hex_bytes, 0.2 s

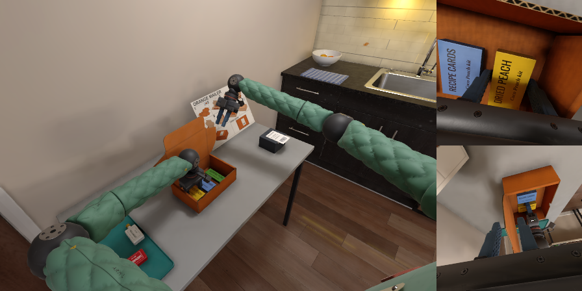R -11 588 951, -40 79 -46, 75 -1 -66, 29. L -143 797 684, 0 100 0, -67 0 -74, 64. Base. Camera 816, -2 61 79, 100 4 0

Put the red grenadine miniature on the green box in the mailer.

800800800800800800BC881C7F76A08008008006AF800800800
